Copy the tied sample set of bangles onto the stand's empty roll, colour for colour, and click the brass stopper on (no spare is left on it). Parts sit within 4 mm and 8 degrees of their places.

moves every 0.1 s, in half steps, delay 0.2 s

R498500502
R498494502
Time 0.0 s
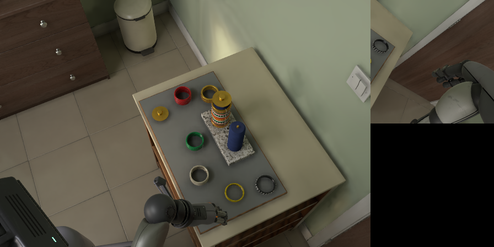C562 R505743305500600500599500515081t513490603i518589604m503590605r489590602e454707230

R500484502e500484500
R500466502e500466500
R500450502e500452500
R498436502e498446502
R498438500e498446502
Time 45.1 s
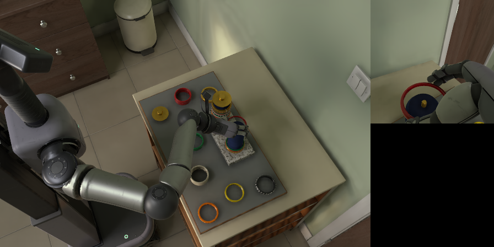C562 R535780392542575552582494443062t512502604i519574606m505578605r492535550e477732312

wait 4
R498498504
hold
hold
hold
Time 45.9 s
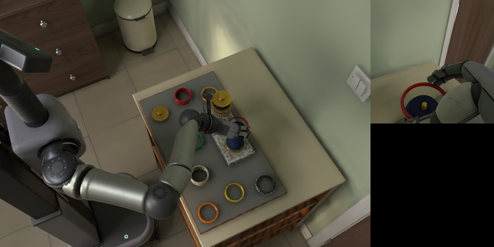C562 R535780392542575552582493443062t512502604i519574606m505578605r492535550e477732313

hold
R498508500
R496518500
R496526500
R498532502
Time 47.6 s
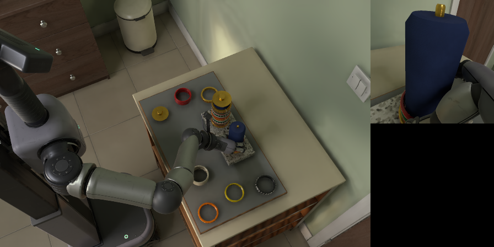C562 R535813392542575552582493443062t512502604i519574606m505578605r492535550e479747320

hold
Rt500503500m500497500
R498496502t501500500m500499500
R498494502t500498500i500502500m500502500
R496492500t500497500i500503500m500503500
R485486486t500496500i500505500m500504500
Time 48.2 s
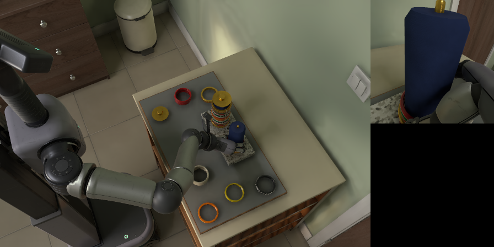C562 R535813392542575551582493443063t513501604i519574606m505578605r492535550e479748320

R469480468t500492500i500509500m500508500r500500501
R445472448500506498500i500509500m500506500r500499503
R425468433502514498500r500499504
R406468425502524500500r500499504
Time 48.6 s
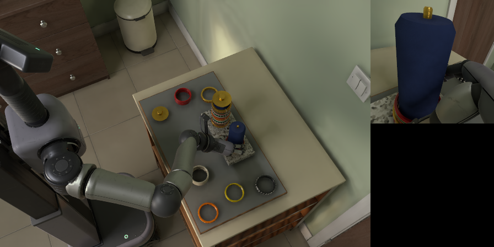C562 R532811389542575551582493443076t513495604i520583606m505584606r492535550e478746317

R396472424500532500500r500500503e478500445
R392478426500536500500
R395486430500536498500
R407496435500532498500
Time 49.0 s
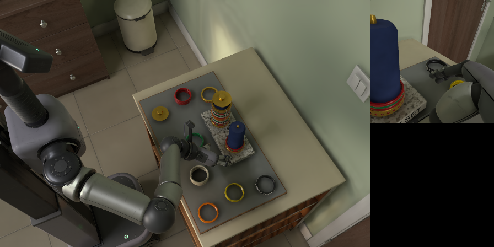C562 R517806376549574546573493432081t512492604i519584606m505586606r492534555e475744306

R418510443500526500500
R433528450498518500500
R448542460498512500500
R469550474
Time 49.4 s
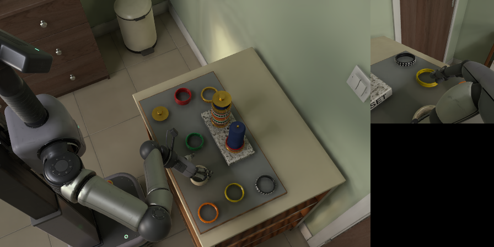C562 R502806365557574537560493421081t512492604i519584606m505587606r492534555e472746302

R487546489
R498532498
hold
hold
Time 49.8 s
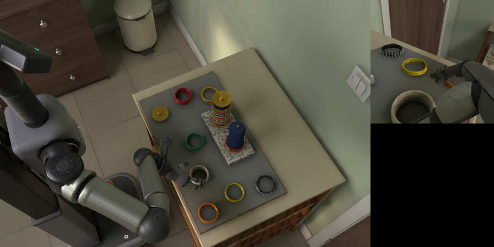C562 R498814360558574534557493418081t512492604i519584606m505587606r492534555e472750301

hold
hold
R505508507
R513516511e501512506
R519524514
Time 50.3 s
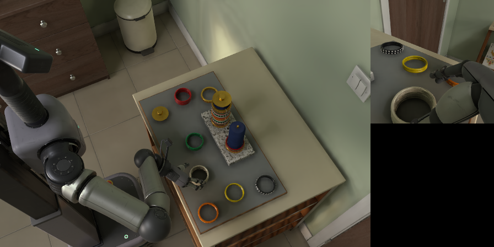C562 R498815361558574534557493418081t512492604i519584606m505587606r492534555e472751302

R519524514500500502500
R513518509
hold
R500502502
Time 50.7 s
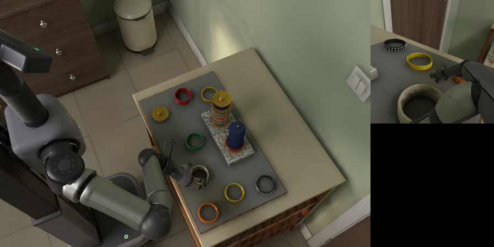C562 R501819363558574534557493418081t512492604i519584606m505587606r492534555e472753304

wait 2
Rt500507501i500495500m500492500
Ri500492500m500490500
Rt500506500m500491500
Rt500503500
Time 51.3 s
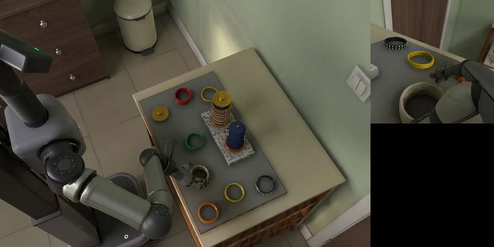C562 R501820363557575534557493418079t512493604i519583606m505585606r492534555e472753305

Rt500503500i501502499
Rt500501500i501504499
Rt500506501i500501500m500497500r500500499
Rr500500497
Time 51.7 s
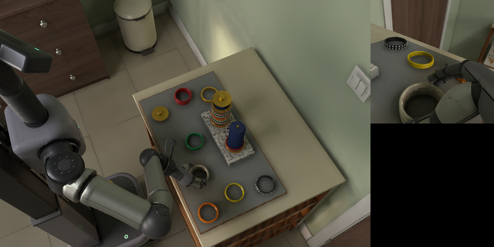C562 R501820363557575534557493418066t513499605i519576606m505577606r492534555e472753305

Ri500498500
R500496502t500504500m500496499
R502486502r500500498
R504468504r500500498
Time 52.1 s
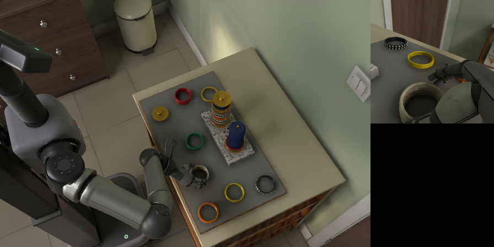C562 R501820363557575534557493418064t513501605i520578606m505578606r492534553e472753305

R511444511500498500500t500505500m500495500
R524418523500494500500
R536398534500488498500i500499500r500501499
R546390541500482498500
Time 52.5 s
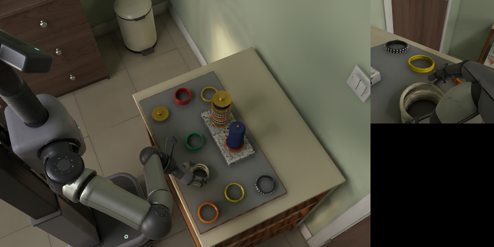C562 R502816363557575534558493418064t513501605i520577606m505577605r492534551e473751304

R553388548500478500500
R559390551500474500500e497450490
R565394553500474500500e497458492
R566404556500474498500
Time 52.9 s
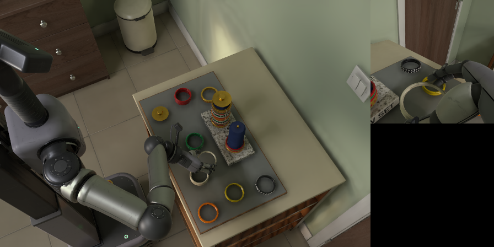C562 R509798370554574539564493424063t513501605i520576606m505577605r492535550e473742302

R566418556500476498500
R564436555500478498500
R562458555502482500500
R563480553502484500500
